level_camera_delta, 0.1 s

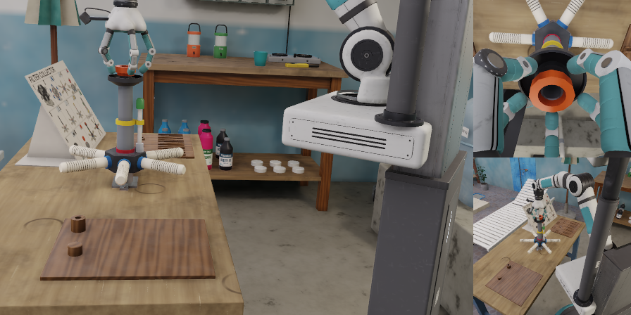R -272 180 1425, 0 100 0, 69 0 73, 65, tips 0 -40 146, 38 -12 146, 24 33 146, -24 33 146, -39 -13 146. Base. Camera 482, 2 27 96, 100 -6 0

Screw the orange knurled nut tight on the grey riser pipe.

R500500500500447500499t500499500i501500500m500500500r500499501l500500500 B500500500
